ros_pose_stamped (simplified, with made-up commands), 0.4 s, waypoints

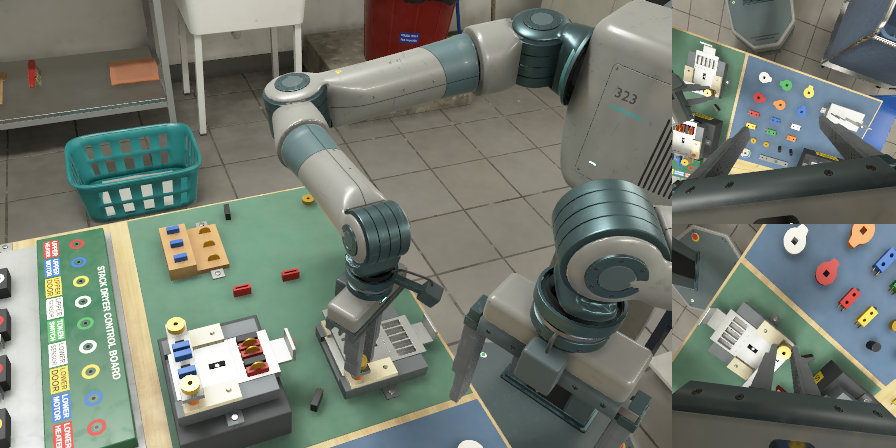R 597 -168 77, 0 0 -100, 100 10 0, 25. L 683 93 294, 0 0 -100, 0 100 0, 128. Base. Camera 1069 154 845, -58 -48 -66, -67 74 5
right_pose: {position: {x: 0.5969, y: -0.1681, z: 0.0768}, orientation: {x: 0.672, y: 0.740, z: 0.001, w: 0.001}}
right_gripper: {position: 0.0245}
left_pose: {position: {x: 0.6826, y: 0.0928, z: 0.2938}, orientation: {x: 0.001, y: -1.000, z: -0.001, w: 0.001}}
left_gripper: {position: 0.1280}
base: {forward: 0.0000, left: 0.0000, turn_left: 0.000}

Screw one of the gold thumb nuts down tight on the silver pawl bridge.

right_pose: {position: {x: 0.5963, y: -0.1677, z: 0.0767}, orientation: {x: 0.837, y: 0.547, z: 0.000, w: 0.001}}
right_gripper: {position: 0.0001}
left_pose: {position: {x: 0.6825, y: 0.0929, z: 0.2938}, orientation: {x: 0.001, y: -1.000, z: 0.000, w: 0.001}}
